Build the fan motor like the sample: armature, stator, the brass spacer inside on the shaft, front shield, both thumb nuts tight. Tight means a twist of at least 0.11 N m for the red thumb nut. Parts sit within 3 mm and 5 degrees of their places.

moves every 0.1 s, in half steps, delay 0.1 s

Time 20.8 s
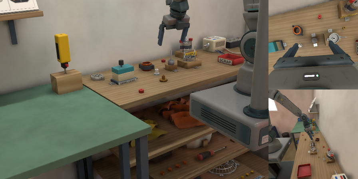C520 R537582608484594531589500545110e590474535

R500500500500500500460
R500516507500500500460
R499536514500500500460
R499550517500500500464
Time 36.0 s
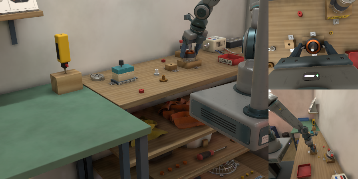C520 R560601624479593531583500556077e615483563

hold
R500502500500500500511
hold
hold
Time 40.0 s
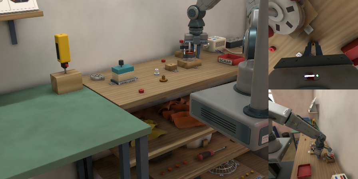C520 R572613644500600500600500494014e618503589

R499496498
R499480498
R500458500
R503432501
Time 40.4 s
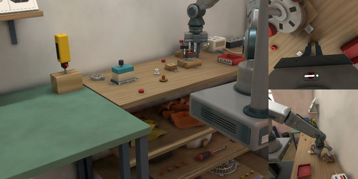C520 R571608643500600500600500494014e619501587

R502410499
R496398493498494501500
R491398485498486501500
R483414468499470498500
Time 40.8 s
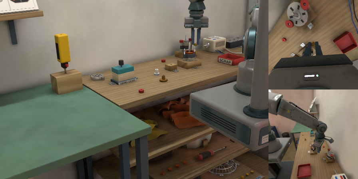C520 R571587642499600500600501498014e619493578

R476434452499456498500
R470462441500448500500e507478465
R470486439500446500500e511486475
R471500440500448500500e508490481
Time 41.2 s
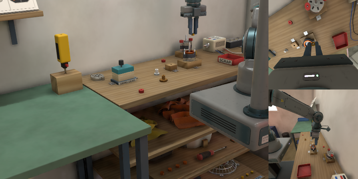C520 R565578630500600500594500535014e620488570

R474508448498454501500e504492488
R483518468498470501500
R493526488500488500500
R499520498
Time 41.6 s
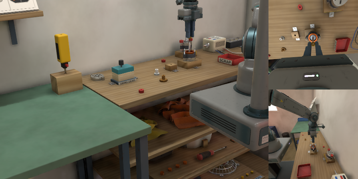C520 R561581623500600500583500555014e621487569

hold
hold
hold
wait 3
R500506500
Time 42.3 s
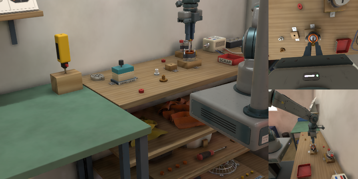C520 R561582623500600500583500555014e621487570

R500514500
R500520500
R500524500
R500530500
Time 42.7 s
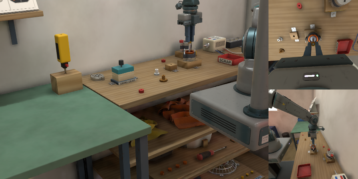C520 R561586623500600500583500555014e620489571

R500534500
R500536500
R502534499
R500524500
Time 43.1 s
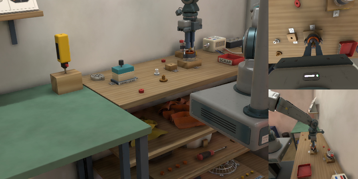C520 R561594623500600500583500555014e620491575

R500514500
R500508500
hold
hold
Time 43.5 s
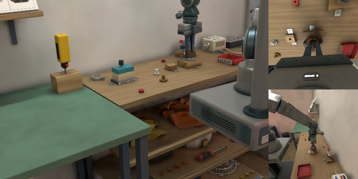C520 R561596623500600500583500555014e620492576

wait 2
R500498500500500500511
hold
R500500500
hold
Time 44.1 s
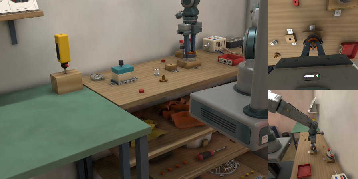C520 R561596623500600500583500555025e620492576

R500488500
R500468500
R497442499
R495418499500498500500
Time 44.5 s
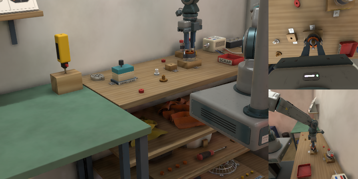C520 R561589623500600500583500555025e620489573

R471424490501490502540
R433456477501480506540
R405488470503474510540
R396506467503472510515
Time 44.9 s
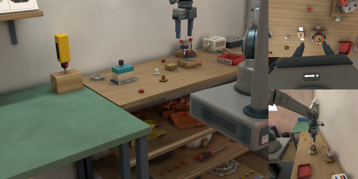C520 R548578619496600502576502565076e617487570

R397512464503472510500
R396514467505472509500
R398514466505472509500
R398514466504472511500
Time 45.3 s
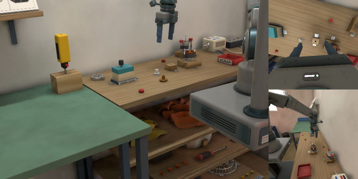C520 R525581612489599504560503580080e607491577

R398514466504472511500
R396514467503470510500
R396514467503470510500
R398514466504472511500
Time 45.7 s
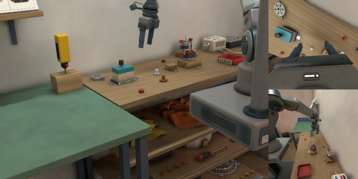C520 R502585604482598503540505591080e594498584

R399512463504472511500
R397512464506472510500
R398512466505472509500
R398512466503472510500
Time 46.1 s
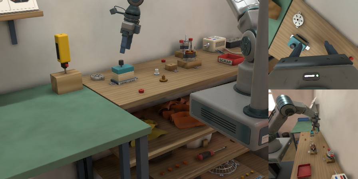C520 R480587597474597502519503598080e579506587

R398516466504472511500e431560518
R401524466504472511500e433588533
R413540471503476510500e439606539
R431560478502482508500e451608534
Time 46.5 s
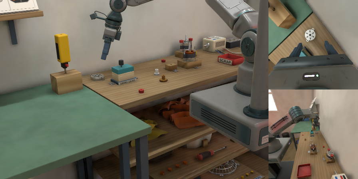C520 R459593590468595498499501600080e564523593

R456566484503488505500e465586523
R481554492e482550513
R496534498
hold
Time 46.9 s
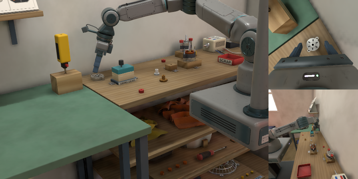C520 R453605588466594498493500600080e559536597

hold
hold
hold
hold
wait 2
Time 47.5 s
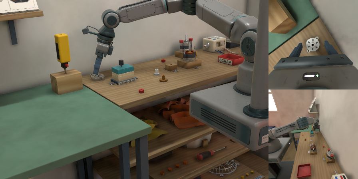C520 R453605588466594498494500600080e559536597

R501514497
R501528495
R500534496
R499532498
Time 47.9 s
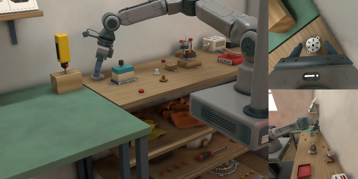C520 R453610587466594498494500600080e558538597

R502522499
R502510499
hold
hold
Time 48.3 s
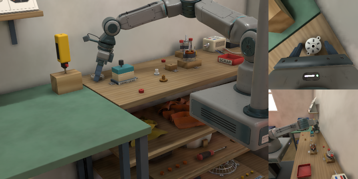C520 R453613587466594498494500600080e558539597

hold
R500500500500500500460
R500500500500500500460
R500500500500500500460
R500498500500500500460
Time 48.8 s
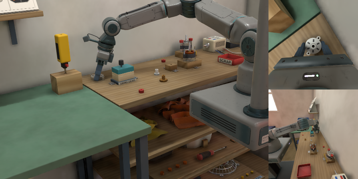C520 R453613587466594498494500600056e558539597

R500498500500500500490
R500498500500500500490
R500490500500500500490
R500472500
R500446500
R502422499e510470494
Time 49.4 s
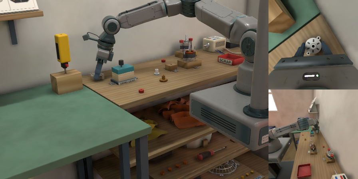C520 R453609587466594498494500600056e559536597

R507406503500502500500
R516400507500508500500
R533406513500518500500
R556422520500530500500
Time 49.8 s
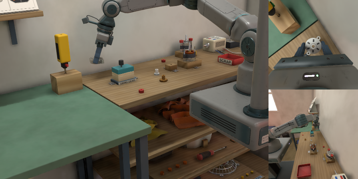C520 R455589588466594500498500600056e564525594

R577444531500540500500e573438498
R593468535500548500500e582442497
R599488537499552498500
R601496537499554498500
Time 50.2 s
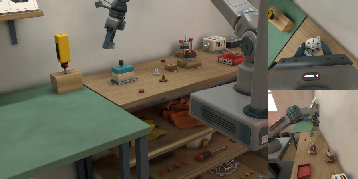C520 R473578594467594511530500596056e581512593

R601500537500554500500
R602500539500554500500
R602500539499554498500e566452465
R601500537499554498500e560458464
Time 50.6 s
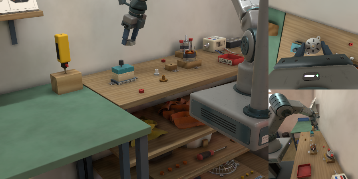C520 R495578603474594523565500576056e597499586

R603500536499554498500e554458458
R603500536500554500500e549458454
R603500536500554500500e544462453
R605500535499554498500e540466453
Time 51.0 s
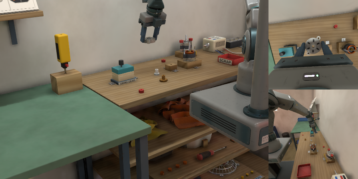C520 R518578610484594531590501543056e609490576

R605498535499554498500e535470453
R604498533501554497500e529474455
R604500533502554499500
R602500534500554500500
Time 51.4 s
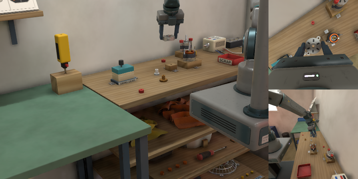C520 R541578617499594534600500504056e615484566

R595502530499548498500
R580510524499540498500
R552516518500528500500
R523522507500512500500
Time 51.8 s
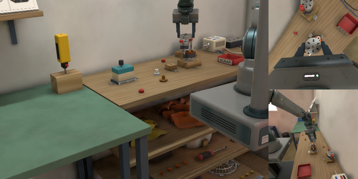C520 R560580623510594532595500470056e618482561

R503520501
hold
hold
hold
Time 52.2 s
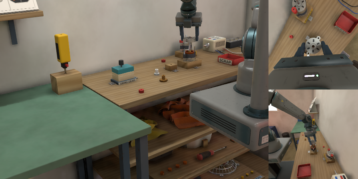C520 R561583624511594532595500468056e618483563

hold
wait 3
R501506502
R503514501
R500520500
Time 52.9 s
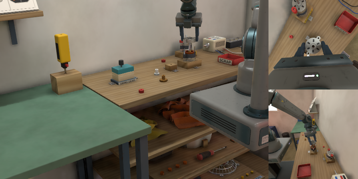C520 R561584624511594532595500468056e618483564

R500522500
R500524500
R500522500e501510518
R500518500
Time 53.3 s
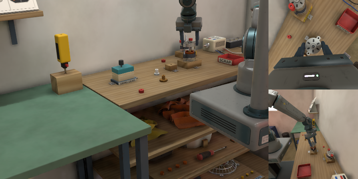C520 R561589624511594532595500468056e617485567

R500518500
R500524500
R500530500
R500526500
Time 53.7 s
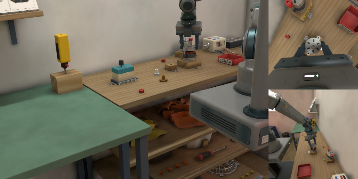C520 R561595624511594532595500468056e616487570

R500516500
hold
R500502500
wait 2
R500502500500500500511
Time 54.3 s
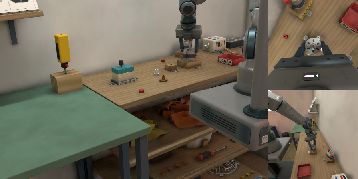C520 R561597624511594532595500468056e616488572

hold
R500500500
hold
R502488499
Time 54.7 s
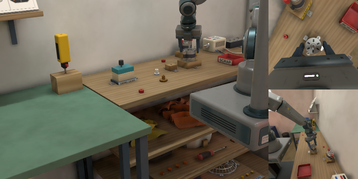C520 R561597624511594532595500468067e616488572

R500466500
R498438501
R498412504e513474452
R480424514502498499471e504488479
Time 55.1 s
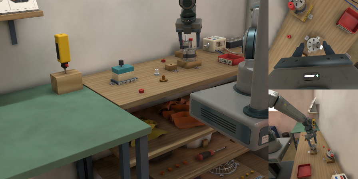C520 R561584624511594532595500468067e617484564

R448466538504492500500
R422508556506490499500
R415532560508490498500
R418544558508488498500
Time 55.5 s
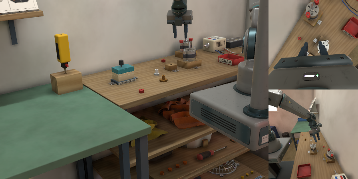C520 R547583634510592537597500474038e610490575

R423558555506488499500e447564576
R437572547506492499500e452564568
R454586532504494500500e456560554
R474582518e466548541
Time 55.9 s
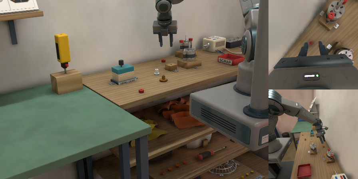C520 R533598644509591541598499481038e599503590

R490564506503498501500e480534526
R498538501
R500516500
R500504500
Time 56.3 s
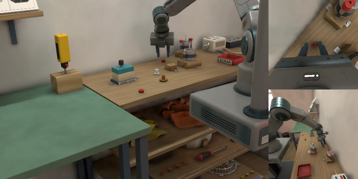C520 R532607645508591542598500481038e597508593

hold
hold
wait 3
R500514500
R500528500
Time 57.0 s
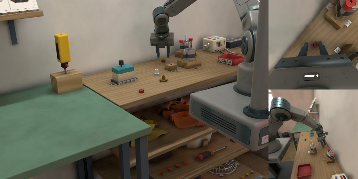C520 R532608645508591542598500481038e596509594

R500524500
R500510500
R502502499
hold
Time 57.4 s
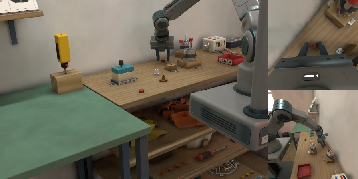C520 R532612645508591542598500481038e596510595

hold
hold
R500500500500500500462
hold
hold
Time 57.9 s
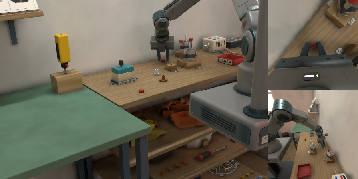C520 R532612645508591542598500481019e596510595

hold
R500490500
R500472500
R501446502
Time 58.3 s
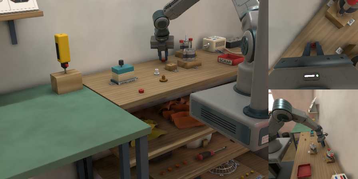C520 R532609645508591542598500481019e596509594

R501420502e518466475
R507404496500496500500e530458468
R518400491500488500500
R535410484500476500500
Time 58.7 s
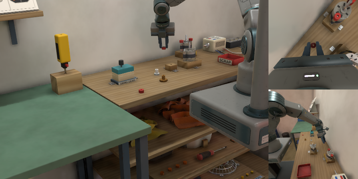C520 R534590645506590542599500485019e602499586

R556428473500464500500
R574452465500454500500e598456434
R584474461500446500500e610472439
R586490460498444501500
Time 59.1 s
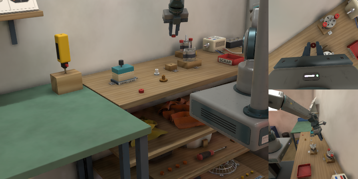C520 R548578637492590542598500518019e622490572

R585498459498444501500
R577506461500450500500
R563512469500460500500
R542520480499472498500
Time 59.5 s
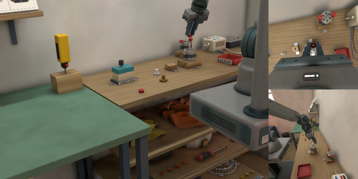C520 R565579629478590537585500552019e645492563

R518524491
R502520499
hold
hold
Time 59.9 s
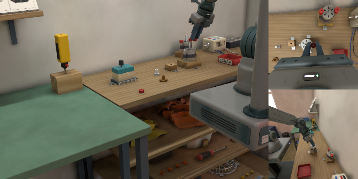C520 R567583628476591535582500557019e648495563

hold
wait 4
R500510500
R500520500
R500524500
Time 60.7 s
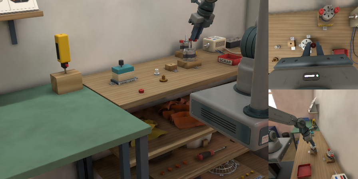C520 R567584628476591535582500557019e648495564

R500520500
R500516500
R500514500
R500514500
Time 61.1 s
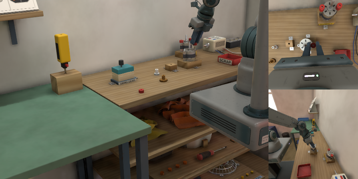C520 R567588628476591535582500557019e647495566

R500512500
R500510500
R500510500
hold
